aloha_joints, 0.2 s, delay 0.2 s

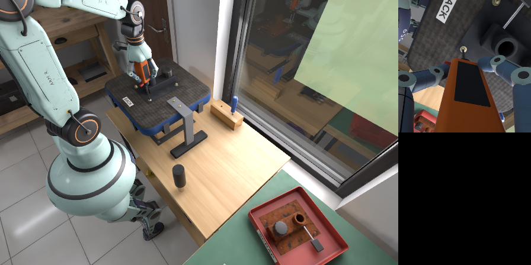R joints -18 -7 125 -2 58 16, 308 98 377, 0 -1 -100, 100 6 0, 43, tips 0 -29 145, 33 9 146, -18 17 145. Torso joints 315. Base. Camera 13 -590 916, 40 46 -79, 76 -65 0
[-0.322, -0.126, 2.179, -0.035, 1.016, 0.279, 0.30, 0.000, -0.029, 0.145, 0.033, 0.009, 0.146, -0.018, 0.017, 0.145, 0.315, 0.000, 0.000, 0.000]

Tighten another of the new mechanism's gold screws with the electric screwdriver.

[-0.326, -0.143, 2.170, -0.033, 1.036, 0.001, 0.19, 0.000, -0.003, 0.134, -0.006, -0.004, 0.127, 0.007, -0.004, 0.127, 0.316, 0.000, 0.000, 0.000]
